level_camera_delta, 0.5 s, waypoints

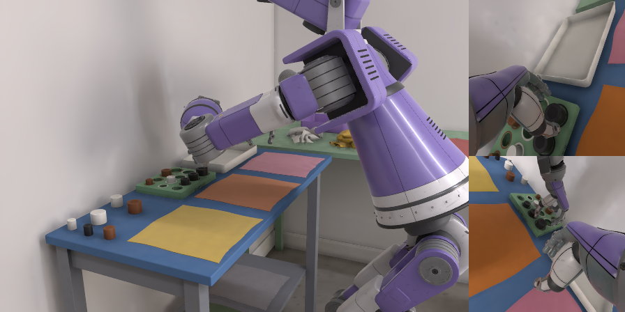R 79 361 1449, 0 100 0, -100 0 -5, 50, tips 15 14 124, 23 79 125, 6 79 125, -10 40 66. L -117 418 1406, 0 100 0, 41 0 -91, 54, tips 15 -12 124, 24 -81 125, 6 -81 125, -10 -40 66. Base. Camera 484, -1 27 96, 100 2 0

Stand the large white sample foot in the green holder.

R500500500500500500501t500500500i500500500r500500500 L460479450500497500501t500500500i500500500m500500500r500500500 B500500500
